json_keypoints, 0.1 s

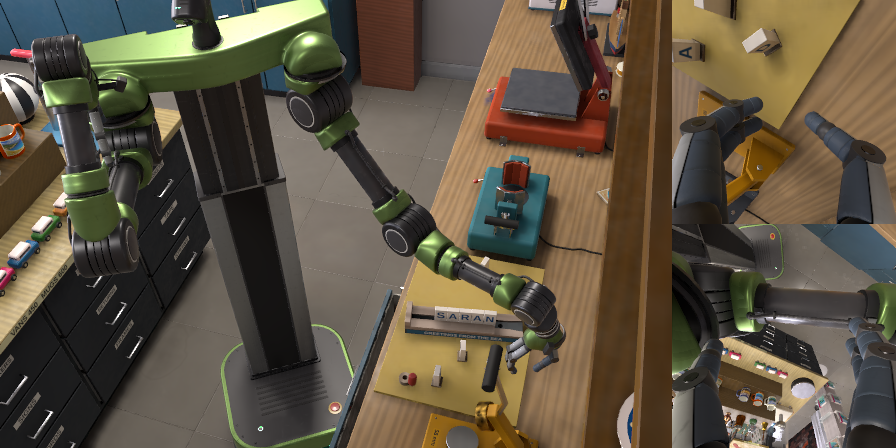R 230 -250 1618, 0 0 -100, 100 0 0, 126, tips 0 -75 146, 12 74 147, -12 74 147. L 608 551 979, -4 -27 -96, 21 94 -27, 43, tips 0 31 145, 12 -30 147, -12 -30 147. Base. Camera 1437 -13 2437, -70 12 -70, 26 96 -8
{"right": {"points": [230.3, -249.9, 1737.6, 157.0, -250.0, 1617.8, 303.1, -250.0, 1617.4], "thumb": [0.0, -74.8, 145.6], "index": [11.5, 73.6, 146.7], "middle": [-11.5, 73.6, 146.7]}, "left": {"points": [612.7, 583.6, 1094.6, 614.5, 580.9, 970.5, 601.2, 521.3, 987.8], "thumb": [0.0, 30.7, 145.4], "index": [11.5, -29.8, 146.9], "middle": [-11.5, -30.0, 146.5]}, "base": [0.0, 0.0, 0.000]}

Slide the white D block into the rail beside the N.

{"right": {"points": [229.8, -250.0, 1737.7, 156.5, -249.9, 1617.8, 302.6, -249.9, 1617.5]}, "left": {"points": [577.2, 579.0, 1091.6, 588.7, 573.3, 968.1, 597.4, 513.5, 988.0], "thumb": [0.0, 30.6, 145.5], "index": [11.5, -29.5, 146.8], "middle": [-11.5, -30.1, 146.4]}}
